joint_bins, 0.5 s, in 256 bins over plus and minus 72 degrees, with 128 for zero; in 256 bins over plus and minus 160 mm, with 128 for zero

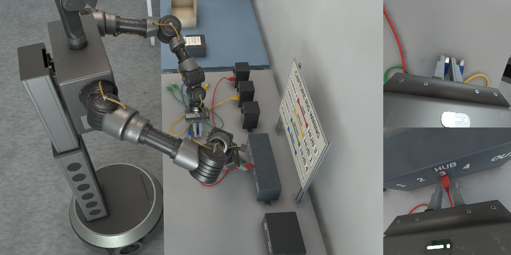R joints 76 47 -113 102 -40 -53 -30, 581 -371 828, 60 -21 -77, -33 -94 0, 25. L joints 81 -7 -123 76 -33 7 -107, 461 -122 801, -10 -42 -90, -97 23 0, 13. Torso joints 775. Base. Camera 68 -1086 2139, 22 59 -78, 94 -35 0

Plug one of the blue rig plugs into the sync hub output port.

135 136 130 149 121 128 136 57 132 133 135 137 126 125 139 0 128 128 128 128
